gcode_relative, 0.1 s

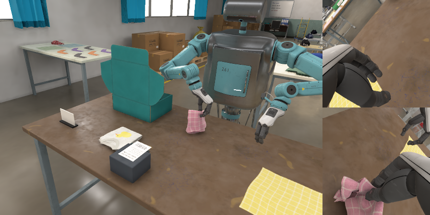R 469 -28 914, -1 -12 -99, 2 99 -12, 0, tips 15 40 126, 20 53 126, 4 49 126. L 508 268 903, 0 0 -100, -98 20 0, 31, tips 16 -24 124, 21 -70 125, 4 -69 125. Base. Camera 1413 339 1395, -76 -50 -42, -56 83 3

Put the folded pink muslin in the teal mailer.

T1 G91 G1 X0.1 Y7.9 Z-6.1 A-0.4 B0.0 C0.0 S0.1
T2 G91 G1 X0.0 Y0.0 Z0.0 A0.0 B0.0 C0.0 S30.7
